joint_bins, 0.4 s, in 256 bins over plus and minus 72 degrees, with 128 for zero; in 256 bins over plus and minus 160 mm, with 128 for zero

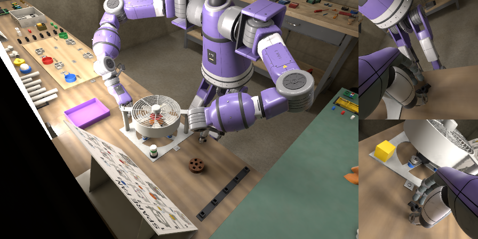R joints 103 48 -113 93 122 -39 -67, 453 -133 18, 0 1 -100, 3 100 1, 26, tips 15 26 124, 24 68 126, 6 68 125, -10 40 66. L joints 103 57 -112 106 116 -74 -112, 320 215 30, 0 0 -100, 87 49 0, 27, tips 15 -26 124, 24 -68 125, 6 -68 126, -10 -40 66. Torso joints 473. Base. Camera 841 566 727, -52 -49 -70, -72 70 4

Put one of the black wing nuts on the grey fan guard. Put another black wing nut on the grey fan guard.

128 128 128 128 127 128 129 70 128 129 128 128 127 128 128 127 128 128 128 128 126 127 128 126 127 130 127 70 128 128 128 128 129 128 128 129 128 128 128 128 127 128 128 128
